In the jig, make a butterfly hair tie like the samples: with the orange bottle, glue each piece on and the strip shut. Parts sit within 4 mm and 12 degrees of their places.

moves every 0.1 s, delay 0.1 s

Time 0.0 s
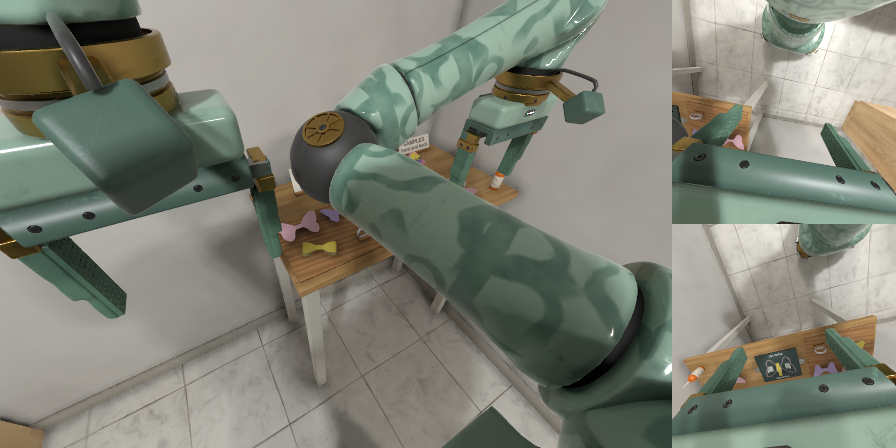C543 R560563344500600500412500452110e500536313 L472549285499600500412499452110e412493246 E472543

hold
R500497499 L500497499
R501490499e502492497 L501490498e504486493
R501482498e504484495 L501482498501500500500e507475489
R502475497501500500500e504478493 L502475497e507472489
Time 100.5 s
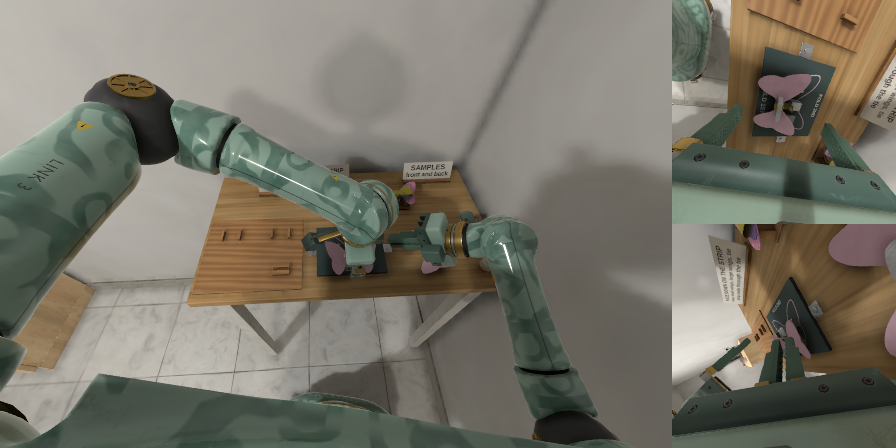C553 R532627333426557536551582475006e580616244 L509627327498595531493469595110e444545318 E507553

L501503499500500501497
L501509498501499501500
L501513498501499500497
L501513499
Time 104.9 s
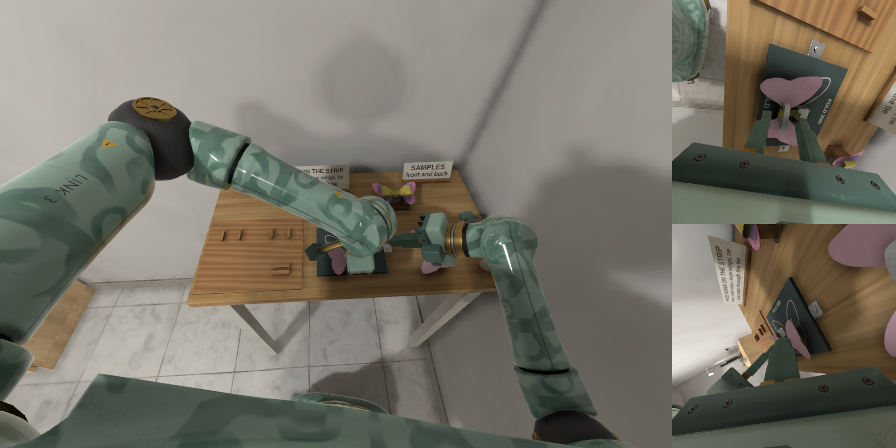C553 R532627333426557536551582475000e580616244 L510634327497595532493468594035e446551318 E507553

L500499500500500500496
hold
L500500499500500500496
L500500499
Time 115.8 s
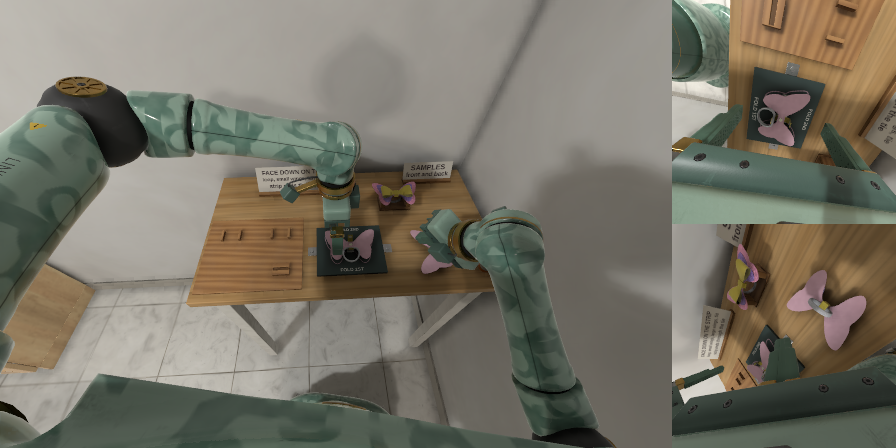C553 R550623333481580557571552451000e579616242 L499622336500600504494496600110e433546318 E507553

R532492493501518477500e488502502 L492498497518500501500
R532492492501518477500 L493498497518500501500
R532491491501519477500 L493498497518500502500
R532490491501519477500 L493499496518500502500
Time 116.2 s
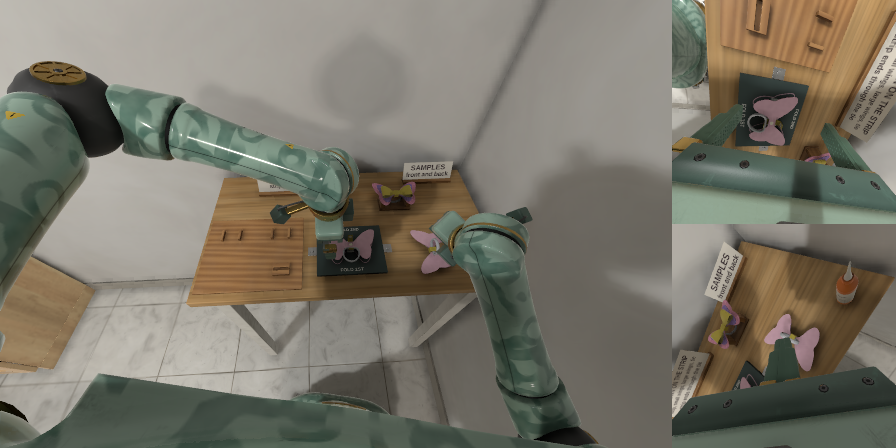C553 R564620330524578558568529433000e575617242 L496621335499595531495469595110e429542318 E507553

R532490491500519476500 L493499496518500501500
R531489491500518477500 L493498496518500501500
R529489491501517478500 L493498496517500501500
R525490491501515480500 L494498496516499501500
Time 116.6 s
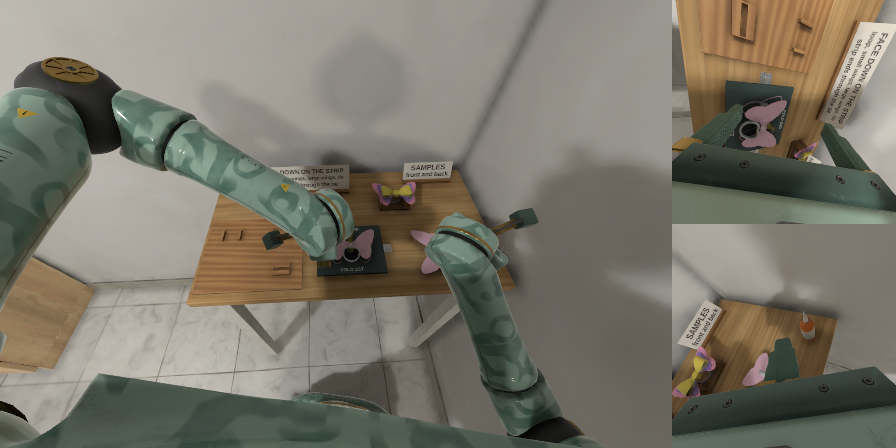C553 R577615326562563547554509416000e572617244 L493620333497583555496444583110e431541318 E507553

R519492492500512485500 L495498496513499501500
R512495495500508490500 L496498497510500501500
R507497497500504495500 L497499498506500501500
R503498499500502498500 L499499499503500500500
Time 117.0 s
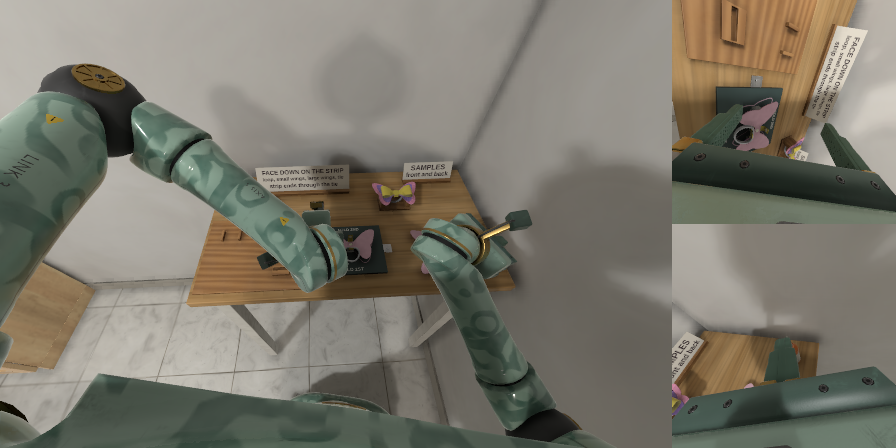C553 R584613323580548536541500409000e571617245 L491620332496572569496430572110e436543318 E507553

R501499499500501499500
L499500500
hold
hold
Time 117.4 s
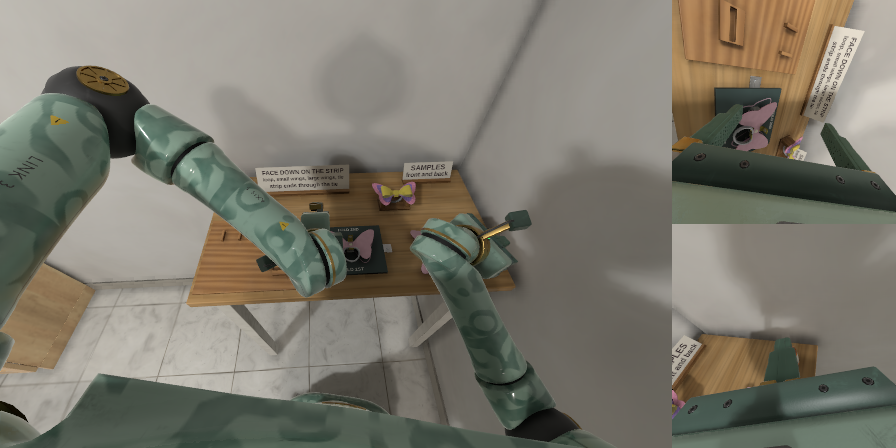C553 R585612323581547535540500408000e571617245 L491620332496571571496429571110e436543318 E507553

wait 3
R501514500500500500540
R503528501500500500540
R504535501500500500533
R504534501
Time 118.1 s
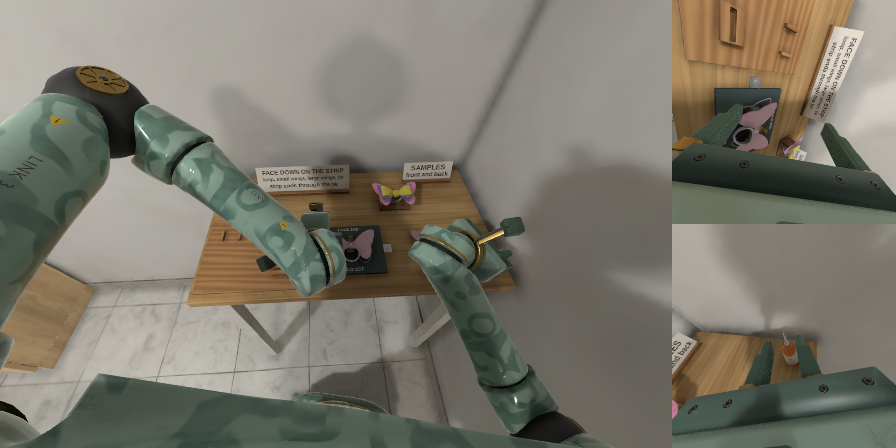C553 R586618323581547535540500408040e573617244 L491620332496571571496429571110e436543318 E507553

R506529502
R509523504e514497500
R512519505
R514516506
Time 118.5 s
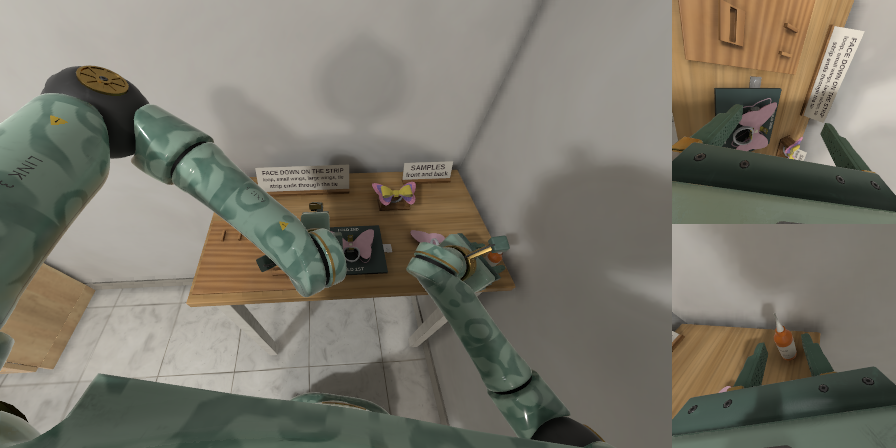C553 R588631325581547535540500408048e578617242 L491620332496571571496429571110e436543318 E507553

R512513505
R508509503
R504505502
hold
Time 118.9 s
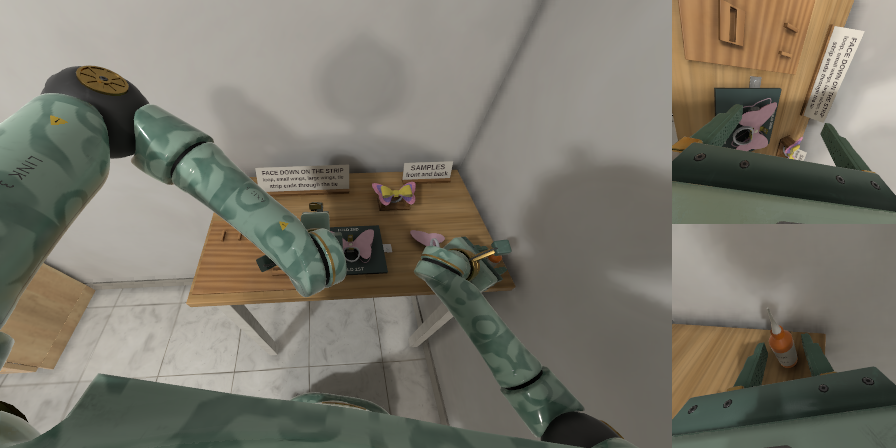C553 R594637327581547535540500408048e582615243 L491620332496571571496429571110e436543318 E507553

hold
hold
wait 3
R500500499500500500497
hold
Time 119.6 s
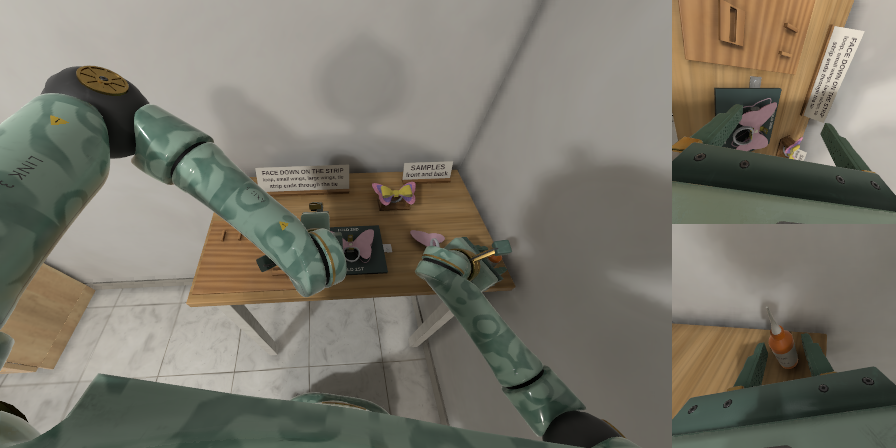C553 R594638327581547535540500408048e582615243 L491620332496571571496429571110e436543318 E507553

R500499500500500500497
R500499500
R500499500500500500497
hold
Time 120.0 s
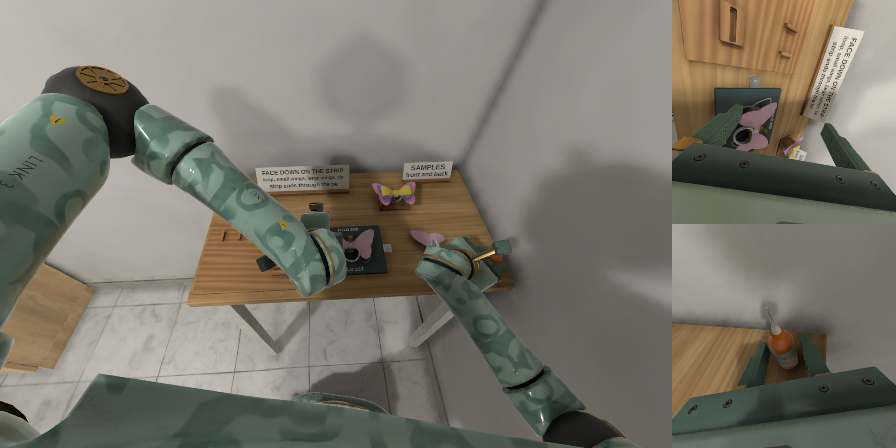C553 R594638327581547535540500408042e582615243 L491620332496571571496429571110e436543318 E507553

R500500500501500500497
hold
R500500499500500500497
hold
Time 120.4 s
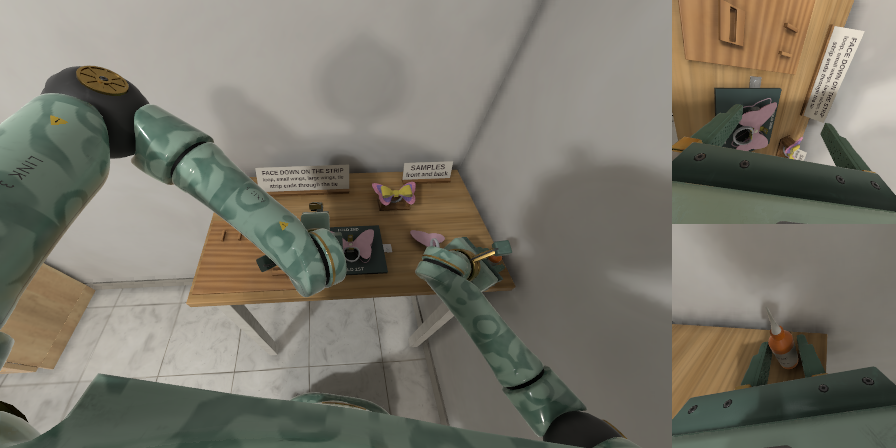C553 R594638327581547536540500408036e583615243 L491620332496571571496429571110e436543318 E507553

R500499499500500500497
hold
R500500500500500500497
R500500500
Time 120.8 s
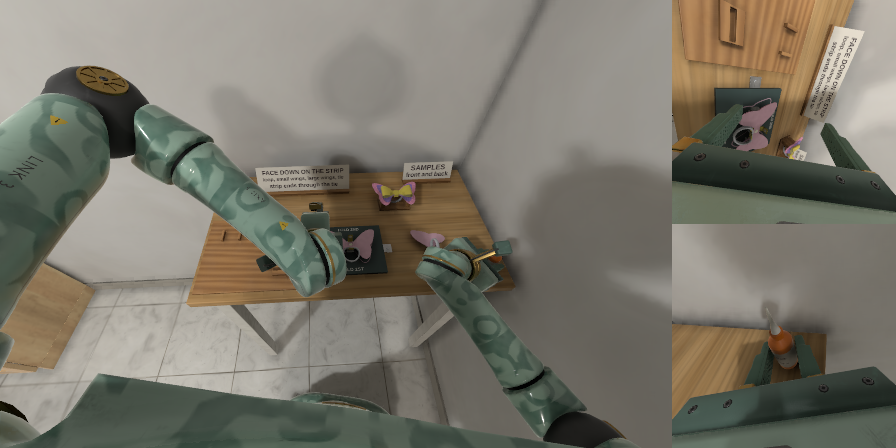C553 R594638327581547536540500408030e583615243 L491620332496571571496429571110e436543318 E507553

R500500500500500500497
hold
hold
R500500500500500500496
R500500500500500500508
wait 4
R500482500
